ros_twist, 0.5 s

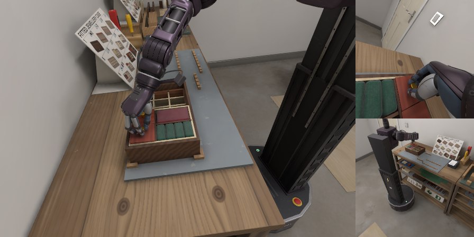R 626 78 968, 7 8 -99, 81 58 10, 8, tips 12 28 104, 20 47 106, 5 51 105, -8 35 48, -18 35 43. Base. Camera 600 444 1319, -15 -72 -68, -96 27 -7

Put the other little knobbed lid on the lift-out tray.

twist: {linear: {x: 0.003, y: -0.001, z: -0.002}, angular: {x: 0.01, y: 0.05, z: 0.00}}
gripper: {position: 0.000}
thumb: {thumb_x: 0.000, thumb_y: 0.000, thumb_z: 0.000}
index: {index_x: 0.000, index_y: 0.000, index_z: 0.000}
middle: {middle_x: 0.000, middle_y: 0.000, middle_z: 0.000}
ring: {ring_x: 0.000, ring_y: 0.000, ring_z: 0.000}
little: {little_x: 0.000, little_y: 0.000, little_z: 0.000}
cmd_vel: {linear: {x: 0.000, y: 0.000}, angular: {z: 0.000}}
